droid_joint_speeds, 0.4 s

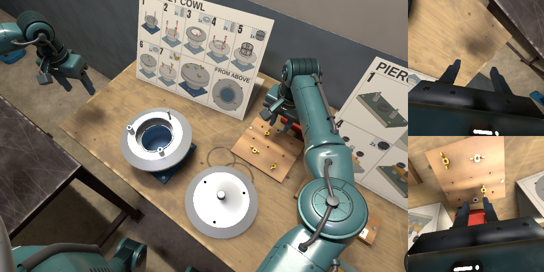R joints 96 24 -106 47 104 -84 37, 623 -244 69, -1 1 -100, 26 97 0, 31. L joints 116 52 -122 85 -73 82 -143, 509 342 119, -1 0 -100, -17 99 0, 68. Torso joints 370. Base. Camera 205 -221 690, 43 23 -87, 38 -92 -5

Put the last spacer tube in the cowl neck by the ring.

[-0.01, -0.02, 0.00, -0.05, 0.00, -0.01, -0.03, 0.72, 0.00, 0.00, 0.00, 0.00, 0.00, 0.00, 0.00, 0.38, 0.000, 0.000, 0.000, 0.000]
